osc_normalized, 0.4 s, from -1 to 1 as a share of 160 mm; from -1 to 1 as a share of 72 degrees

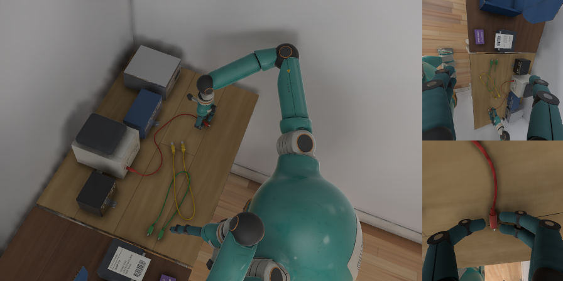R 438 -355 833, -8 3 -100, -18 -98 -1, 21, tips 0 -19 129, 12 18 130, -12 18 130. L 278 227 1185, 38 0 -92, 92 0 38, 126, tips 0 75 145, 12 -74 147, -12 -74 147. Base. Camera 253 540 2221, 8 -51 -86, -94 -33 11

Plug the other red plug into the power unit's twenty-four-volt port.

[0.001, -0.002, -0.112, 0.000, 0.000, 0.003, 0.67, 0.000, 0.000, 0.000, 0.000, 0.000, 0.000, 0.000, 0.000, 0.000, 0.000, 0.000, 0.000, 0.000, 0.000, 0.000, -1.00, 0.000, 0.000, 0.000, 0.000, 0.000, 0.000, 0.000, 0.000, 0.000, 0.000, 0.000, 0.000]
